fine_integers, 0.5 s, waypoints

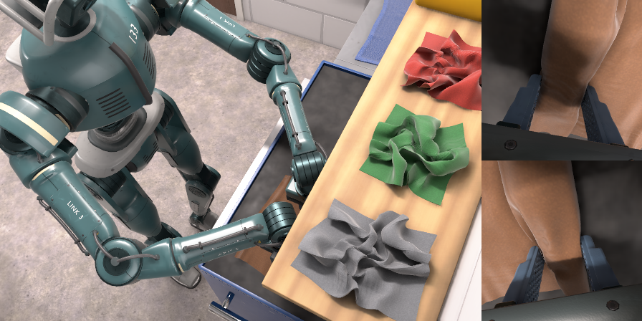R 573 -125 404, 8 -1 -100, 100 0 8, 40. L 572 1 405, 9 0 -100, -100 0 -9, 43. Base. Camera 736 -403 1417, -34 39 -86, 86 49 -12
57257,-12542,40442,21755,21719,826,4047,57189,133,40504,-21760,21733,-901,4342,0,0,0

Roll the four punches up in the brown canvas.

57495,-12518,40690,21159,21147,1974,3272,57317,96,40828,-21082,21192,-2086,3344,-6,0,0
